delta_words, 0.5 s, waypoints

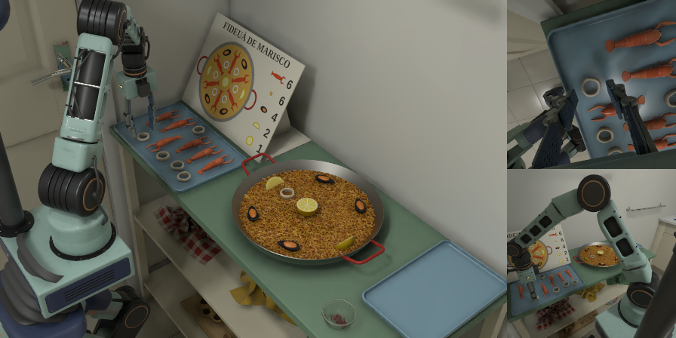R -322 1069 1578, 0 100 1, 81 -1 58, 53. Base. Camera 1898, 0 61 79, 100 0 0

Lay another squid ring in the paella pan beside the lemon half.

R down 25 tipaway 0 B500500500
